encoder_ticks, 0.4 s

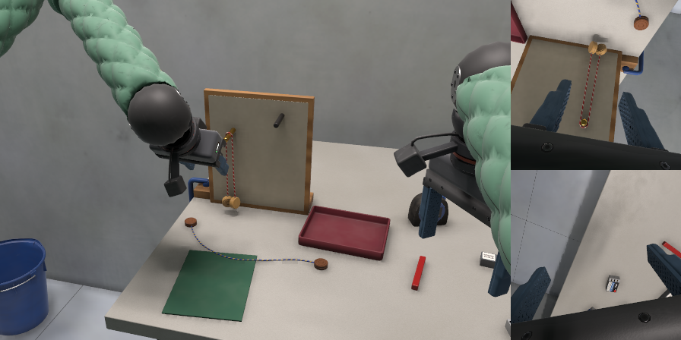R joints 104 39 -89 96 101 -98 58, 807 -156 202, 0 0 -100, 0 100 0, 110. L joints 132 46 -125 137 75 -98 131, 613 265 163, 45 53 -72, -75 66 1, 55. Torso joints 486. Camera 404 -519 565, 32 83 -45, 93 -37 -1
3227,2490,1032,3136,3199,933,2703,110,3550,2570,630,3603,2897,931,3542,55,486

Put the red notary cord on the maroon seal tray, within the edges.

3227,2491,1032,3137,3199,933,2704,110,3541,2557,627,3603,2887,922,3570,55,486
